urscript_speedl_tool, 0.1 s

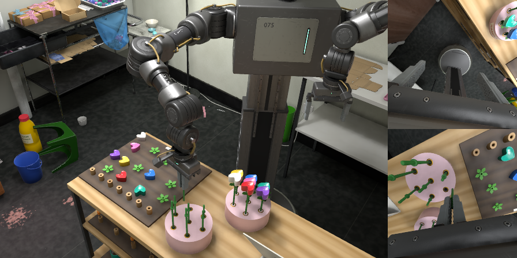R -31 872 863, 0 100 0, -66 0 75, 6. L 442 723 1035, 0 100 0, -100 0 7, 110. Camera 1043, 0 60 80, 100 0 0

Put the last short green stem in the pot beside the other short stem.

speedl(in_tool([-0.014, -0.045, 0.048, -0.02, -0.01, 0.04]), a=5) # right
rq_move(240) # right
speedl(in_tool([0.000, 0.000, 0.000, 0.00, 0.00, 0.00]), a=5) # left
rq_move(0) # left
